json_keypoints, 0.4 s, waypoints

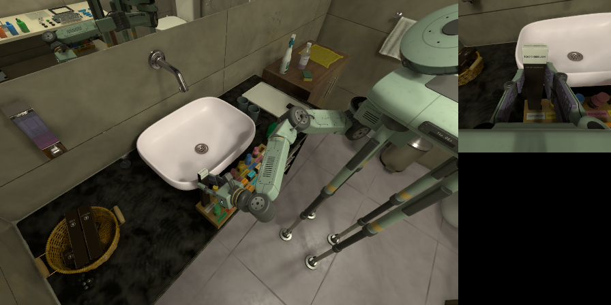R 374 698 180, 88 23 -42, 20 -97 -11, 36. Base. Camera 38 905 864, 46 -42 -78, -60 -80 7
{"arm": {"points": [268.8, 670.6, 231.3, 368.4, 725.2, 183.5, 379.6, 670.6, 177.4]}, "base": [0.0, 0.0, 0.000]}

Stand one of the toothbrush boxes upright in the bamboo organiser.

{"arm": {"points": [274.4, 666.6, 223.5, 374.2, 719.9, 175.8, 385.0, 668.8, 170.3]}, "base": [0.0, 0.1, 0.000]}
